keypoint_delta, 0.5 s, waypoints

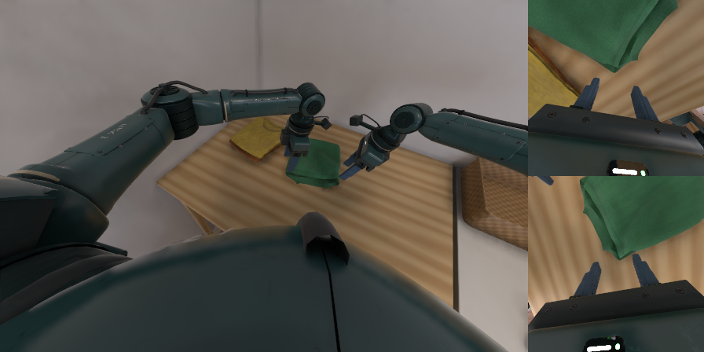R 260 429 355, -31 95 9, 47 7 88, 57. L 83 431 394, -11 99 -3, 9 -2 -100, 57. Base. Head 14 53. Camera 1276, 0 79 61, 100 0 0

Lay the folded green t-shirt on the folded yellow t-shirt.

R481513505510503485472493509 L525513486463498510510497516 B500500500
